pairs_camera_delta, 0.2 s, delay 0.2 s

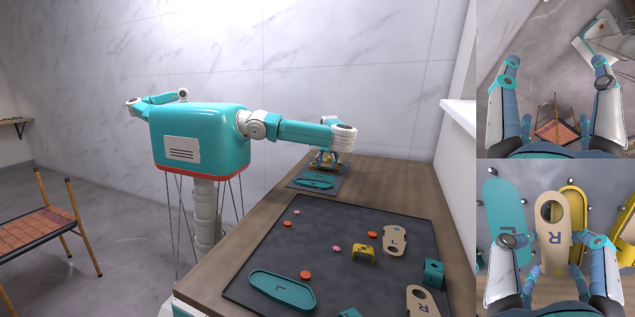R 448 30 1259, 5 94 32, 97 -13 22, 71, tips 0 -43 123, 38 0 123, 0 41 123, -43 0 123. L -329 -199 1597, 5 94 33, 87 13 -49, 126, tips 0 73 123, 73 0 123, 0 -73 123, -73 0 123. Base. Camera 509, -5 -94 -33

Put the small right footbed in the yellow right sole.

R: position x=+5 y=-2 z=+9 grip=-15 thumb thumb_x=+0 thumb_y=+6 thumb_z=-1 index index_x=-15 index_y=+5 index_z=-3 middle middle_x=-2 middle_y=-16 middle_z=-3 ring ring_x=+17 ring_y=+6 ring_z=-3 | L: position x=+0 y=+0 z=+0 | base forward=+0 left=+0 turn_left=+0.0
